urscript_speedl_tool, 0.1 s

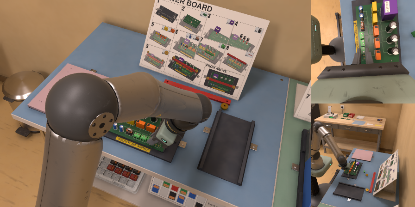R 32 725 475, -45 88 15, 39 4 92, 12. Base. Camera 760, 4 76 65, 100 -6 0

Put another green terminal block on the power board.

speedl(in_tool([-0.006, -0.001, 0.012, 0.00, 0.00, 0.00]), a=5)
rq_move(255)
set_base([0.000, 0.000, 0.00])
